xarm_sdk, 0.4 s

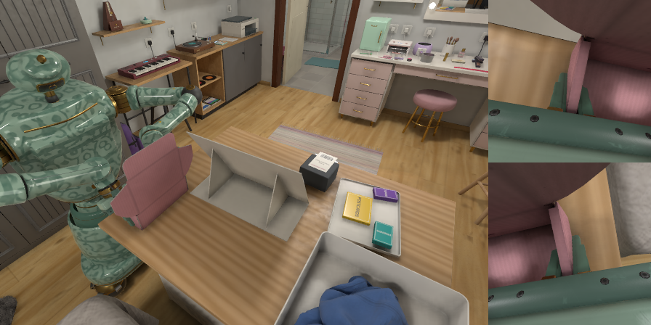R 518 -57 21, 45 2 -89, 5 -100 0, 10. L 503 167 21, 44 3 -90, 4 -100 -1, 9. Base. Camera 1172 -287 727, -47 63 -62, 81 58 -2
right.set_servo_cartesian([517.7, -57.2, 21.3, 179.9, -26.6, 2.8])
right.set_gripper_position(74)
left.set_servo_cartesian([502.8, 167.3, 21.3, -179.1, -26.1, 2.0])
left.set_gripper_position(72)
base.move(0.0, 0.0, 0.0)

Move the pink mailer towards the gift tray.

right.set_servo_cartesian([519.4, -57.2, 17.1, 179.8, -28.0, 2.9])
right.set_gripper_position(52)
left.set_servo_cartesian([503.0, 167.2, 18.1, -178.7, -27.6, 1.3])
left.set_gripper_position(51)
base.move(0.0, 0.1, 0.0)
